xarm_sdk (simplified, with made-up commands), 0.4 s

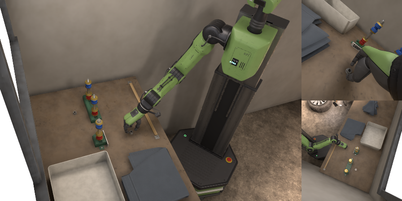R 508 -328 826, 0 0 -100, 84 -54 0, 19, tips 15 23 124, 15 70 126, 6 43 74, -10 40 66. Base. Camera 1356 154 2109, -62 -29 -73, -53 84 11
arm.set_servo_cartesian([508.0, -327.6, 825.5, -179.8, 0.0, 57.1])
arm.set_gripper_position(165)
arm.move_thumb(14.7, 23.1, 124.4)
arm.move_index(15.2, 70.3, 125.6)
arm.move_middle(6.2, 43.3, 74.0)
arm.move_ring(-9.6, 40.1, 66.1)
base.move(0.0, 0.0, 0.0)

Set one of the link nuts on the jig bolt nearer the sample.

arm.set_servo_cartesian([507.2, -328.0, 815.0, -179.8, 0.0, 57.6])
arm.set_gripper_position(164)
arm.move_thumb(15.3, 23.8, 124.2)
arm.move_index(15.6, 70.8, 125.0)
arm.move_middle(6.1, 43.5, 74.9)
arm.move_ring(-9.4, 40.1, 65.7)
